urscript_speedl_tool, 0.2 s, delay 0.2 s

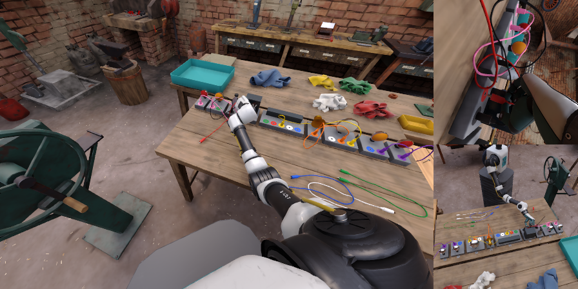R 195 514 700, 63 49 60, -68 -3 73, 0, tips 17 35 106, 19 53 107, 7 45 63, -10 43 56, -22 42 51. Base. Camera 1390, 2 78 63, 100 -3 0

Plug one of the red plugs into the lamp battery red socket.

speedl(in_tool([0.010, 0.001, 0.017, 0.00, 0.00, 0.00]), a=5)
rq_move(255)
set_thumb([0.000, 0.000, 0.000])
set_index([0.000, 0.000, 0.000])
set_middle([0.000, 0.000, 0.000])
set_ring([0.000, 0.000, 0.000])
set_little([0.000, 0.000, 0.000])
set_base([0.000, 0.000, 0.00])
